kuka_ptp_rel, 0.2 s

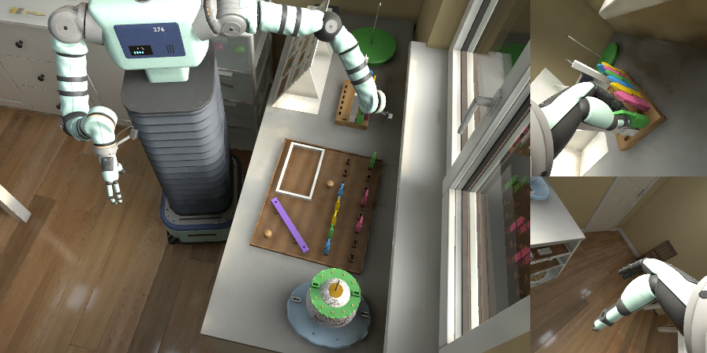R joints 33 14 -24 116 57 -135 87, 456 -100 293, 0 0 -100, 100 0 0, 81, tips 13 -10 103, 18 89 104, 3 90 105. L joints -8 83 -41 60 113 -91 165, 54 705 95, -6 -12 -99, 97 -24 -3, 6, tips 13 -30 105, 18 -48 106, 3 -49 106. Torso joints 367. Base. Camera 1124 334 1405, -52 -1 -85, 3 100 -3

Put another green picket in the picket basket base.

L: PTP_REL {A1 -0.01, A2 0.22, A3 0.03, A4 0.22, A5 0.15, A6 -0.13, A7 0.14}
L: GRIP(10.1)
L: SET_thumb({thumb_x -0.3, thumb_y 2.5, thumb_z 0.4})
L: SET_index({index_x 0.2, index_y -2.1, index_z 0.1})
L: SET_middle({middle_x 0.0, middle_y -1.4, middle_z 0.1})
